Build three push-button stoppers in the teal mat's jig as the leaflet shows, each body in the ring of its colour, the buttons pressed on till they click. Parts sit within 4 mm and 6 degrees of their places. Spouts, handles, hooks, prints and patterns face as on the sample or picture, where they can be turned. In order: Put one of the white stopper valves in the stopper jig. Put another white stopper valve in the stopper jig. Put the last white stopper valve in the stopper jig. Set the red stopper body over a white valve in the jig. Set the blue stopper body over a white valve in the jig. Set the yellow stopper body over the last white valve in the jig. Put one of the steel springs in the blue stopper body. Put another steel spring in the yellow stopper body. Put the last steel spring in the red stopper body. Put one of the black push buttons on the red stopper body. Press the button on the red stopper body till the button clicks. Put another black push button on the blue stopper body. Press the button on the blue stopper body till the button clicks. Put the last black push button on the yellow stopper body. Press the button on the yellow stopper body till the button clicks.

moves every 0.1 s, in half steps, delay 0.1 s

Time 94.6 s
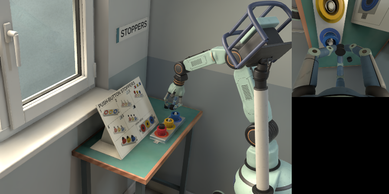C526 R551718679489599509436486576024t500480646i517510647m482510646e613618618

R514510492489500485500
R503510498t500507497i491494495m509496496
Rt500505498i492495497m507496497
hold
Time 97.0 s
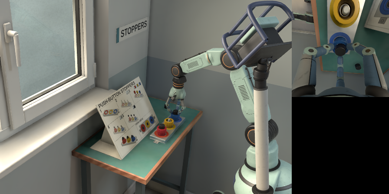C526 R554725676500600500436500576038t500473646i523513647m477513647e609622622

R500488500
R500476500t500504500i495497500m504498500
R501480502
R501488502t500504500i495497500m504498500
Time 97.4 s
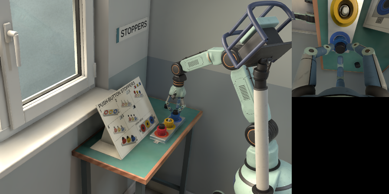C526 R554722676500600500436500576034t500475646i521512647m478513647e610621621

R501494502t500504500i495497500m504497500
Rt500504500i495497500m504497500
Rt500504500i495497500m504497500
Rt500504500i495497499m505498500
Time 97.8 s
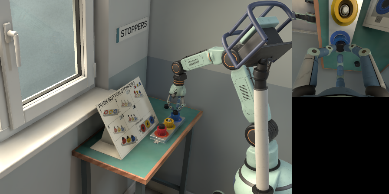C526 R555721677500600500436500576023t500480646i516509647m483509647e610621621

Rt500504500i495497499m505498500
Rt500504500i495497500m505498500
Rt500504500m505497500
R499504498t500504500i496498500m505497500
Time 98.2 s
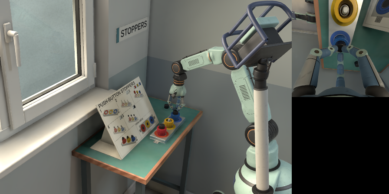C526 R555721677500600500436500576011t500485646i510506647m488507647e610621621

R499510498t500504500i495497500m505497500
R500516500t500504501i495497500m505497500
R500518500t500504500m505497500
R500524500t500505500
